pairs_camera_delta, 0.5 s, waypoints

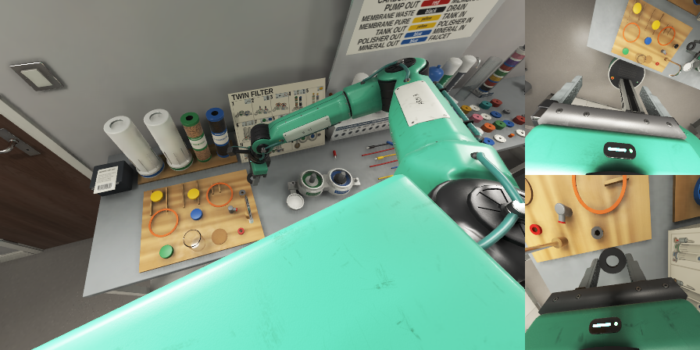R -35 7 779, -16 56 81, -23 -82 52, 49. L -419 13 230, 0 55 84, 90 -36 24, 110. Base. Head -25 57. Camera 749, 0 -55 -84

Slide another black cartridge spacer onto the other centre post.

R: position x=+206 y=-23 z=-11 rotation rx=-0.6 ry=+0.0 rz=-0.1 grip=-10 | L: position x=+1 y=+0 z=+0 | base forward=+0 left=+0 turn_left=+0.0 | head pan=+0.1 tilt=-0.1
